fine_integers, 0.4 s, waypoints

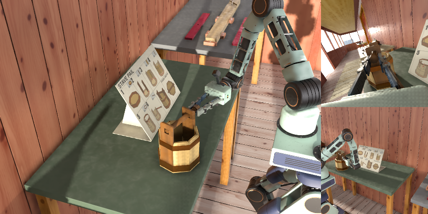R 405 84 995, 32 95 0, 95 -32 0, 26. Base. Camera 63 1266 1856, 32 -76 -57, -93 -37 -3
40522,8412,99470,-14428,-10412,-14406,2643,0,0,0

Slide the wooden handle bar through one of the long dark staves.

40269,7578,99719,-14410,-10435,-14402,6663,-30,20,-1
